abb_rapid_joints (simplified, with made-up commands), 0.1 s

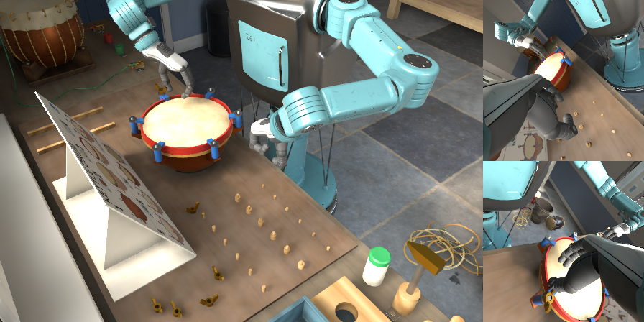R joints 94 27 -72 95 108 -77 -44, 474 -24 168, 0 1 -100, -34 94 1, 37, tips 19 21 125, 24 73 125, 7 73 126. L joints 98 65 -78 84 123 -87 -76, 507 337 163, 0 -1 -100, 9 100 -1, 19, tips 17 -23 107, 17 -70 108, 6 -44 74. Torso joints 187. Base. Camera 1046 800 790, -52 -53 -67, -71 71 -1
T_ROB_R: MoveAbsJ [94.3,27.0,-72.4,94.6,108.3,-76.5,-44.4], v10, fine, tool0;
T_ROB_R: g_MoveTo 37.4;
T_ROB_R: Set_thumb [19.4,20.5,124.5];
T_ROB_R: Set_index [23.6,72.9,124.9];
T_ROB_R: Set_middle [6.8,72.9,125.7];
T_ROB_L: MoveAbsJ [97.6,64.9,-77.6,83.8,122.8,-86.9,-75.6], v10, fine, tool0;
T_ROB_L: g_MoveTo 18.6;
T_ROB_L: Set_thumb [17.2,-23.2,107.0];
T_ROB_L: Set_index [17.1,-69.9,107.9];
T_ROB_L: Set_middle [6.3,-43.6,74.0];
Set_torso [187.0];
Set_base [0.0,0.0,0.0];

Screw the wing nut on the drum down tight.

T_ROB_R: MoveAbsJ [94.6,25.3,-72.2,90.3,108.6,-77.9,-47.1], v200, fine, tool0;
T_ROB_R: g_MoveTo 33.9;
T_ROB_R: Set_thumb [15.9,24.4,123.6];
T_ROB_R: Set_index [23.5,72.1,124.9];
T_ROB_R: Set_middle [6.8,73.0,125.6];
T_ROB_L: MoveAbsJ [97.6,64.8,-77.6,83.7,122.8,-86.9,-75.6], v10, fine, tool0;
T_ROB_L: g_MoveTo 18.3;
T_ROB_L: Set_thumb [17.3,-22.6,107.2];
T_ROB_L: Set_middle [6.3,-43.5,73.4];
Set_base [0.0,-0.1,0.0];
